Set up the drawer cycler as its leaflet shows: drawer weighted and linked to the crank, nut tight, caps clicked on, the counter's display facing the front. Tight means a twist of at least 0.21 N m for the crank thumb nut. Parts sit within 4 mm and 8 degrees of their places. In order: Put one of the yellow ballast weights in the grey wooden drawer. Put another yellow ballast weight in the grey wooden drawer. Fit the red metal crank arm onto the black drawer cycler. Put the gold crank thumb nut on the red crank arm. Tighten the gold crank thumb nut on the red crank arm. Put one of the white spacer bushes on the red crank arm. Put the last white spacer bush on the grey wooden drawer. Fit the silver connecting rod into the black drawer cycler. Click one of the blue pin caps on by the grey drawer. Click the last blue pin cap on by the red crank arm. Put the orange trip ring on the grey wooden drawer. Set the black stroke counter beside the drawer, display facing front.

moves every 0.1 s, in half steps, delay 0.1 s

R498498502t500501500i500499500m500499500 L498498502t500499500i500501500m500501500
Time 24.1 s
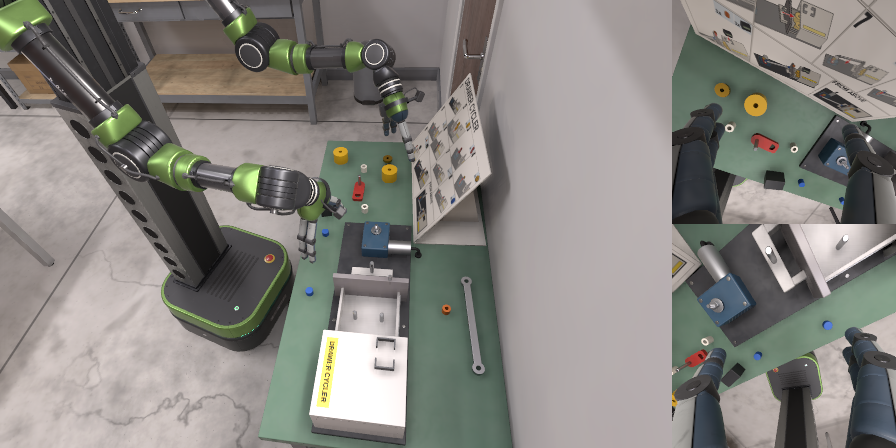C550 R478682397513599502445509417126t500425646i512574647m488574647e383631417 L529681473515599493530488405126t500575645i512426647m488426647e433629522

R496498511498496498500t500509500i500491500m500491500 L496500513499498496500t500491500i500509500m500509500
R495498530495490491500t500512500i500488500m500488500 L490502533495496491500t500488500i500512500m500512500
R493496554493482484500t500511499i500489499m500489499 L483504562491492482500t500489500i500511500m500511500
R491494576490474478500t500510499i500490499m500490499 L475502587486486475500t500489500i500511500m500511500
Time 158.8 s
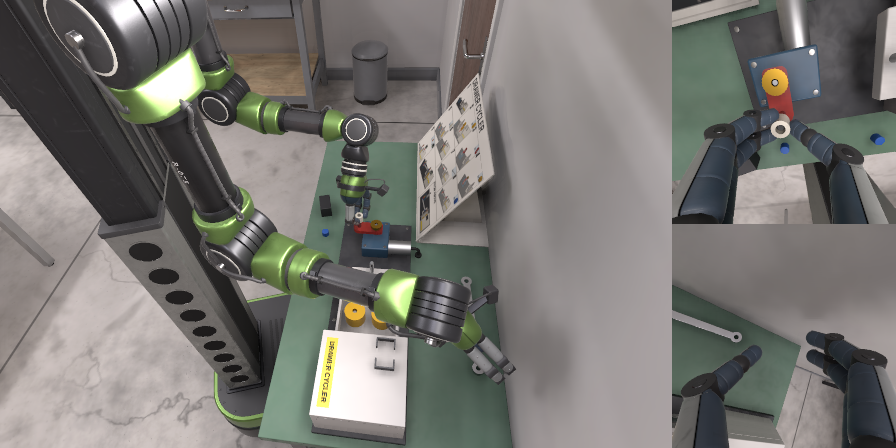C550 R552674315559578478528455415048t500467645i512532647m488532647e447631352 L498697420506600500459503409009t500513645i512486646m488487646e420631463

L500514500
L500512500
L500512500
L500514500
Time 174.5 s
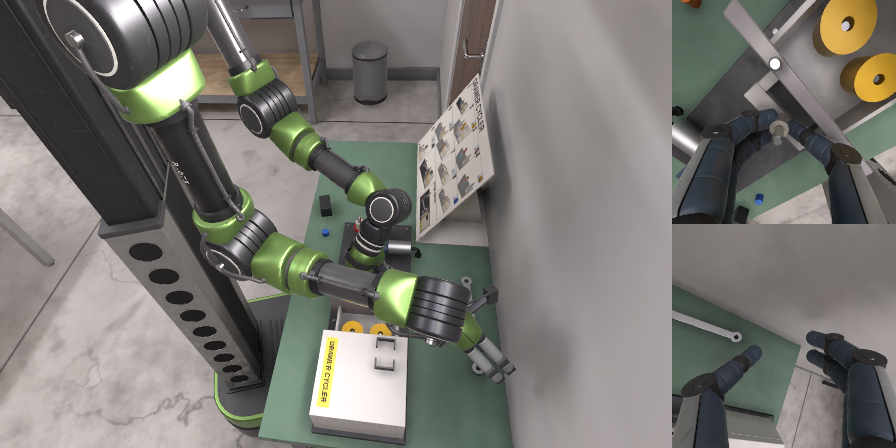C550 R552674315559578478528455415048t500467645i512532647m488532647e447631352 L501703370505600500419504442008t500511645i512485646m488487645e452622436

L495502473
L495502483
hold
hold
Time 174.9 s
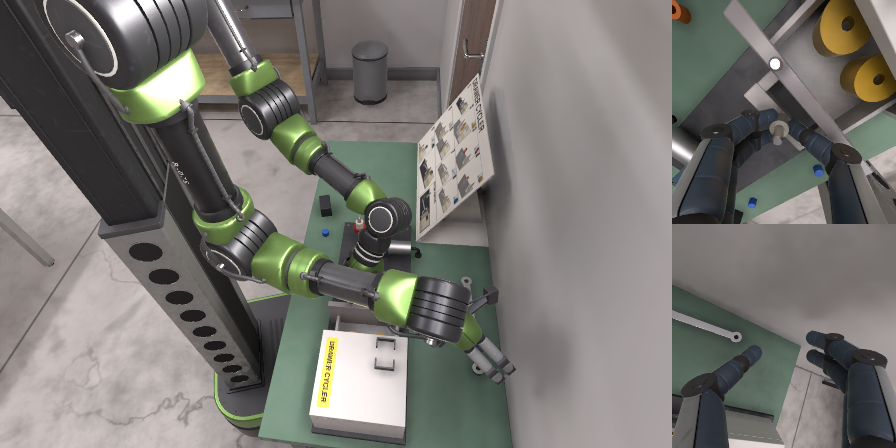C550 R552674315559578478528455415048t500467645i512532647m488532647e447631352 L501703365505600500419504442008t500511645i512485646m488487645e453620432

hold
hold
L498498502
hold
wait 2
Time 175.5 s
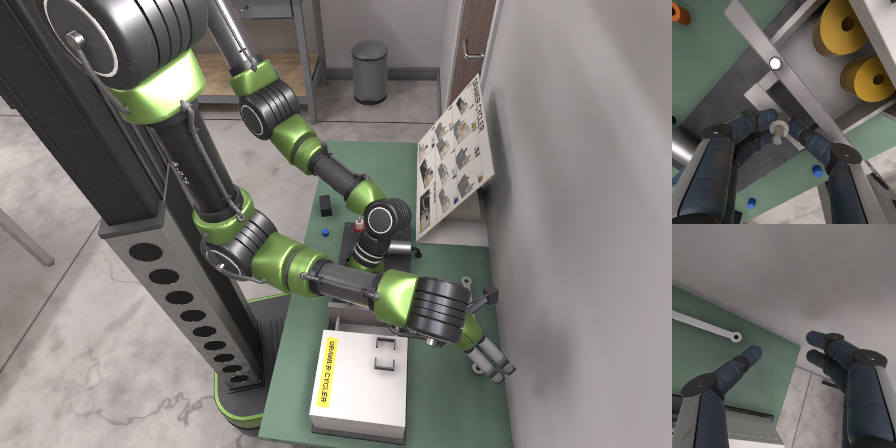C550 R552674315559578478528455415048t500467645i512532647m488532647e447631352 L501703364505600500419504442008t500511645i512485646m488487645e453620432

hold
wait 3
R499508504496488501500t500504500i500495500m500495500 L498500500t500486494i500515494m500511496
R501520508489474502500t500511500i500488500m500488500 Lt500496499i500505499m500503499
R502532511483458503500t500511500i500488500m500488500 L498490500t500501500i500499500m500499500
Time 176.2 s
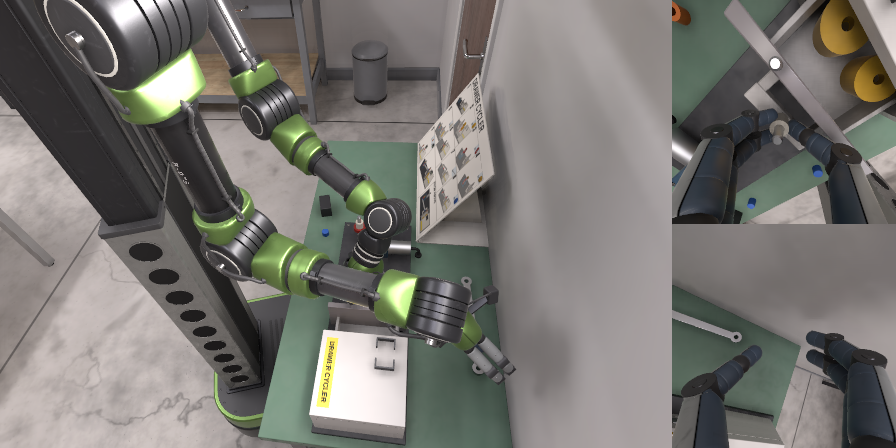C550 R552674315559578479529455416047t500468645i512532647m488531647e447631352 L501703364505600500419504442008t500511645i512485646m488487645e453620432

R502544513477446504500t500511500i500488500m500488500 L498474500t500502500i500498500m500498500
R504552515473432505500t500502499i500498499m500498499 L498450502t500503500i500497500m500497500
R503560517468422507500t500510497i500492498m500492498 L499428508500498498500
R505564519466414506500t500502500i500499500m500499500 L503410531495494493500t500502499
